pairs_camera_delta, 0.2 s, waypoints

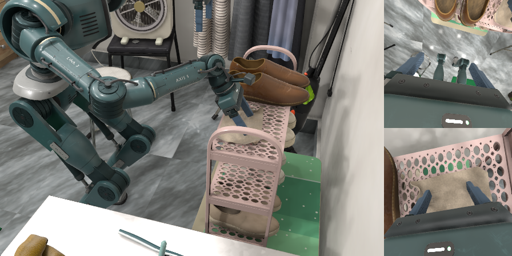R 166 -19 1135, 54 74 40, -22 58 -78, 85. L 40 -351 1246, 0 80 60, -28 58 -77, 110. Camera 1452, 0 -80 -60

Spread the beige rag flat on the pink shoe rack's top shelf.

R: position x=-11 y=+3 z=+4 rotation rx=-0.3 ry=-6.8 rz=-4.4 grip=+3 | L: position x=+0 y=+0 z=+0 rotation rx=+0.0 ry=-0.1 rz=+0.0
